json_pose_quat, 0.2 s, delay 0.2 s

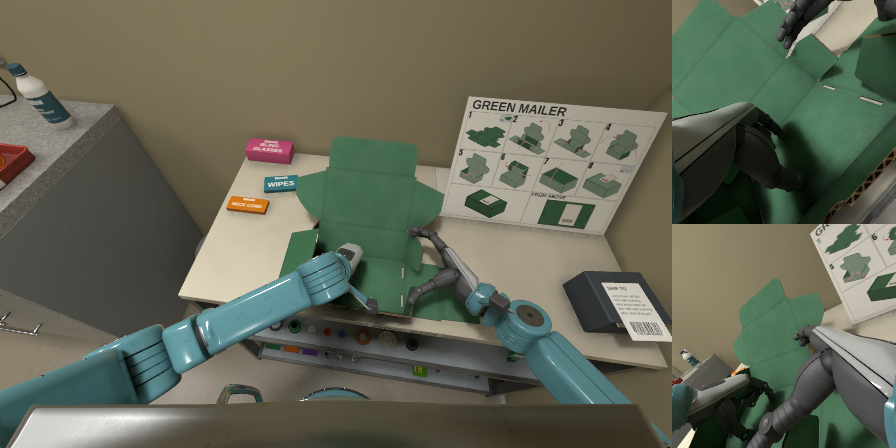R 394 -147 99, 18 96 -21, 98 -20 -4, 96, tips 15 -36 107, 21 130 107, 4 130 108. L 401 -31 17, 0 -1 -100, -94 33 0, 39, tips 14 -9 124, 15 -83 125, 6 -44 74. Base. Head 0 54. Camera 117 1 623, 58 0 -81, 0 -100 0
{"right": {"position": [0.394, -0.147, 0.099], "rotation": [0.409, -0.610, -0.485, -0.475], "gripper": 0.096, "thumb": [0.015, -0.036, 0.107], "index": [0.021, 0.130, 0.107], "middle": [0.004, 0.130, 0.108]}, "left": {"position": [0.401, -0.031, 0.017], "rotation": [0.003, 0.577, -0.816, 0.005], "gripper": 0.039, "thumb": [0.014, -0.009, 0.124], "index": [0.015, -0.083, 0.125], "middle": [0.006, -0.044, 0.074]}, "base": [0.000, 0.000, 0.000], "head": [-0.001, 0.950]}

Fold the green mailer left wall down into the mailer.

{"right": {"position": [0.382, -0.145, 0.087], "rotation": [0.415, -0.616, -0.478, -0.469], "thumb": [0.015, -0.035, 0.107], "index": [0.021, 0.129, 0.107]}, "left": {"position": [0.399, -0.030, 0.005], "rotation": [0.002, 0.579, -0.815, 0.003], "gripper": 0.020, "thumb": [0.015, -0.020, 0.124], "index": [0.015, -0.074, 0.125], "middle": [0.006, -0.044, 0.069]}}
